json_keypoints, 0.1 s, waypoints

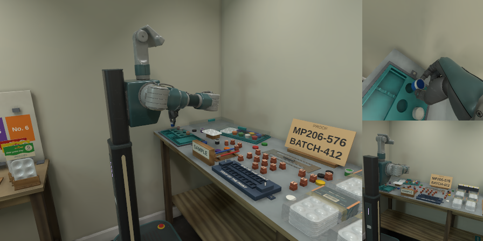R 345 335 72, 1 0 -100, 0 100 0, 12, tips 15 28 124, 15 66 126, 7 44 66, -10 42 59, -21 40 54. Base. Camera -270 -1091 488, 42 87 -25, 90 -44 -4
{"arm": {"points": [344.0, 335.8, 191.5, 344.6, 319.1, 71.6, 344.8, 351.5, 71.5], "thumb": [14.9, 28.0, 124.4], "index": [14.7, 66.5, 125.6], "middle": [6.7, 44.2, 66.3], "ring": [-9.7, 41.8, 59.2], "little": [-21.5, 40.1, 54.1]}, "base": [0.0, 0.0, 0.000]}

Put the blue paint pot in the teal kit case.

{"arm": {"points": [341.8, 331.7, 171.0, 342.4, 321.2, 51.1, 342.5, 341.2, 51.0], "thumb": [15.2, 33.7, 123.2], "index": [15.4, 60.7, 124.4], "middle": [6.6, 44.2, 66.9], "ring": [-9.8, 41.9, 58.9], "little": [-20.9, 40.1, 55.1]}, "base": [-0.1, 0.2, 0.000]}
